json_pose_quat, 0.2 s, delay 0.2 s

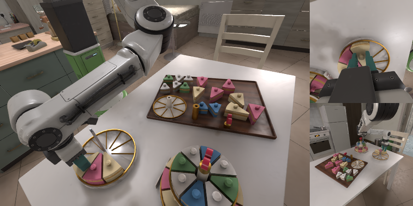R 555 -443 78, 0 0 -100, -100 5 0, 26. Base. Camera 894 -450 484, -50 56 -66, 80 60 -10
{"arm": {"position": [0.555, -0.443, 0.078], "rotation": [0.000, 0.690, -0.723, -0.002], "gripper": 0.026}, "base": [0.000, 0.000, 0.000]}

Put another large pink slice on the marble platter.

{"arm": {"position": [0.562, -0.440, 0.113], "rotation": [0.000, 0.692, -0.722, -0.002]}}
